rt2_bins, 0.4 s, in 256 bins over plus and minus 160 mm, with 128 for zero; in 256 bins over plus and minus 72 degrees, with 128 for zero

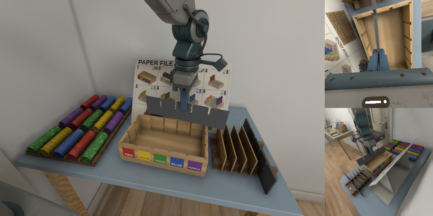R 503 -263 178, 1 0 -100, -100 9 -1, 3. Camera 95 -320 427, 80 26 -54, 30 -95 -1

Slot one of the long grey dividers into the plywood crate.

0 125 159 107 128 128 139 254
